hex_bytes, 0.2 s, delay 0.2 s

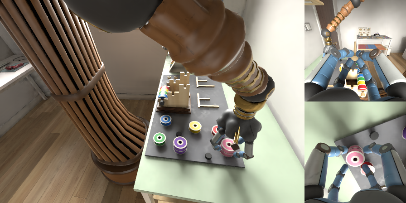R 251 542 319, 0 100 0, -25 0 97, 70, tips 0 -44 179, 45 0 179, 0 45 178, -46 0 178. L 66 266 723, -18 0 -98, -70 -71 13, 16, tips 0 16 179, 19 -1 179, 0 -19 179, -18 -1 179. Base. Camera 602, -7 66 75, 99 11 0

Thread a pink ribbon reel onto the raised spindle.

7FE802806800800800B608008268007E38008008007E380081B800800800800800800800800FEE800800800800800800800800800800800800800800800
